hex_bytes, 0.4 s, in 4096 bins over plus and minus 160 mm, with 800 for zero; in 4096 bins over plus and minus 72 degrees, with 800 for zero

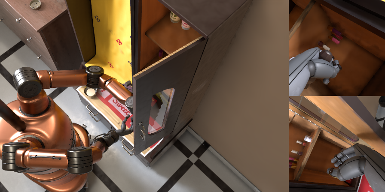R -28 1511 521, 28 -8 96, 86 46 -21, 13, tips 12 27 104, 18 52 105, 3 52 105, -11 53 103. L 106 1320 705, 50 -62 60, -30 -77 -56, 0, tips 18 -53 89, 19 -33 58, 4 -30 57, -7 -22 68. Camera 2425, 2 92 39, 100 -3 0

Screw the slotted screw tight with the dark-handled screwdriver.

8018017FF800800800D768008008008008008008008008008008008007F280980F67380A77EFFF800800800800800800800800800800800800
